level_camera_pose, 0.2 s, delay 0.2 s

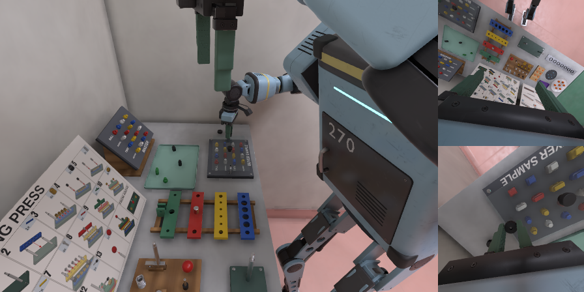R 59 576 902, 0 100 0, -30 0 -95, 24. L -8 109 354, 0 100 0, 25 0 -97, 110. Base. Camera 632, 1 58 81, 100 -2 0
R515644475500600500470500405024 L498527338500600500525500403110 B500500500

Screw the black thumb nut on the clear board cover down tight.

R515644475499600500405500468000
